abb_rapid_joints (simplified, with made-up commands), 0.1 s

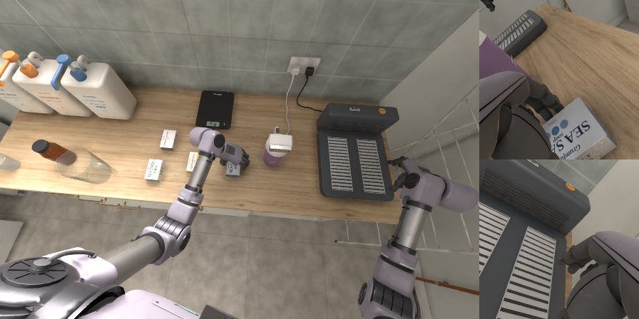R joints 22 23 85 23 -71 -2, 592 -425 140, 0 0 -100, 100 0 0, 96, tips 15 -12 123, 26 105 124, 5 106 125, -16 106 122, -40 102 103. L joints 12 -3 90 33 -92 -73, 464 145 27, 0 -1 -100, -22 98 -1, 76, tips 15 -2 125, 25 -93 126, 5 -93 125, -15 -93 122, -38 -92 108. Torso joints 710. Base. Camera 212 20 817, 34 13 -93, 36 -93 0
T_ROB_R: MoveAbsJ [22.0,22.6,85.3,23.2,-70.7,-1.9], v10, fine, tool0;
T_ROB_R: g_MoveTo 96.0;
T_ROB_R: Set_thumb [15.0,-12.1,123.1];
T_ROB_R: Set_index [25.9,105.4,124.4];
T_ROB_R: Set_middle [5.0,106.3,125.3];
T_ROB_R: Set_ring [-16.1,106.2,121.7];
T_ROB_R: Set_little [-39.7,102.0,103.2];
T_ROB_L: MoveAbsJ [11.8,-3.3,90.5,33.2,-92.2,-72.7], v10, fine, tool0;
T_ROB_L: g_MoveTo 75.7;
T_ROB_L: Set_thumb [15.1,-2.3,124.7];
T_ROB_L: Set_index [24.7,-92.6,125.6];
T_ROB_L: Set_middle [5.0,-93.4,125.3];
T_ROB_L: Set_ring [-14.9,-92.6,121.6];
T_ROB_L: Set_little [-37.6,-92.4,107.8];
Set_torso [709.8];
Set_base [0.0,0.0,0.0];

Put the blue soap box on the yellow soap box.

T_ROB_L: MoveAbsJ [11.7,-3.3,90.0,33.2,-91.6,-73.1], v40, fine, tool0;
T_ROB_L: g_MoveTo 75.3;
T_ROB_L: Set_thumb [15.1,-1.3,124.6];
T_ROB_L: Set_index [24.8,-92.6,125.6];
T_ROB_L: Set_middle [5.0,-92.2,125.2];
T_ROB_L: Set_ring [-15.2,-92.2,121.6];
T_ROB_L: Set_little [-37.5,-92.4,108.1];
